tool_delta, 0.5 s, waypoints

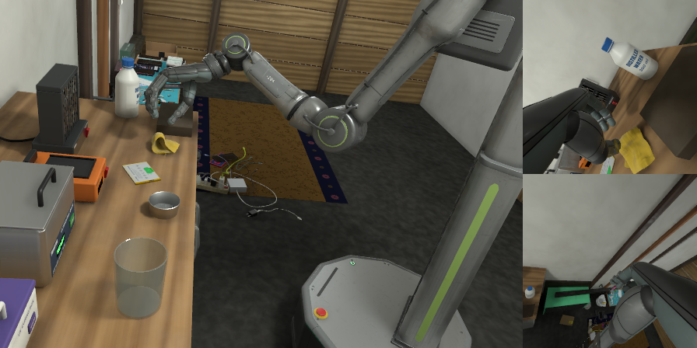R 52 -360 1466, 0 100 0, -87 0 50, 114, tips 18 -13 147, 25 124 148, 5 125 149, -15 125 145, -33 123 122. L -168 484 1065, -23 87 -43, 97 22 -7, 25, tips 18 -34 148, 25 -77 149, 5 -77 149, -15 -78 145, -33 -80 130. Camera 1365, 8 50 86, 99 -17 0

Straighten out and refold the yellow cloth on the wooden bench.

R500500500t500500500 L508496499504493499500t500500500m500500500l500500500
